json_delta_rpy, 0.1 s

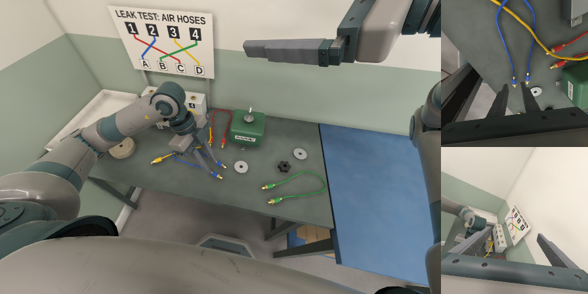R 472 -4 1295, 51 81 -29, 83 -38 41, 128. L 399 111 887, -10 -37 -92, 96 -27 0, 34. Camera 126 15 1397, 56 12 -82, 20 -98 0

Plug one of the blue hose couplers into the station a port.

{"left": {"position": {"x": 0.0, "y": -1.3, "z": -5.6}, "rotation": {"roll": -1.4, "pitch": 0.5, "yaw": -1.0}}}
